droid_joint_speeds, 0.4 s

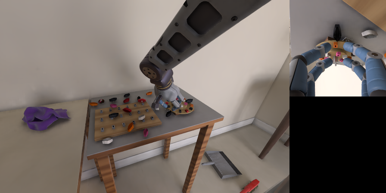R joints -3 -5 130 -44 45 -2, 722 -104 63, 31 -47 -82, 84 55 0, 23, tips 18 -20 146, 18 19 147, -18 19 146, -18 -19 147. Torso joints 125. Base. Head -19 28. Camera 327 160 344, 83 -29 -47, -33 -94 0

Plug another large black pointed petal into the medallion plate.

[0.01, 0.00, 0.00, 0.00, 0.00, -0.01, 0.82, 0.000, 0.000, 0.000, 0.000, 0.000, 0.000, 0.000, 0.000, 0.000, 0.000, 0.000, 0.000, 0.000, 0.000, 0.000, 0.000, 0.00, 0.00]
